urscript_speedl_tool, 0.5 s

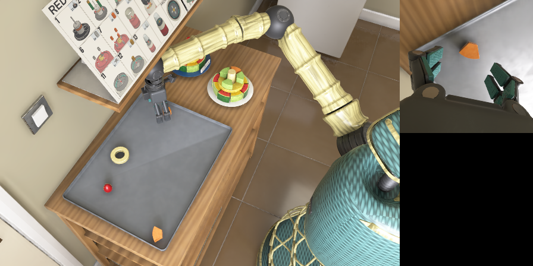R -144 1128 840, 1 100 1, 37 0 -93, 98. Camera 2036, 1 84 54, 100 -1 0

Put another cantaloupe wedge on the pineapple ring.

speedl(in_tool([0.000, -0.001, 0.003, 0.00, 0.00, 0.00]), a=5)
rq_move(123)
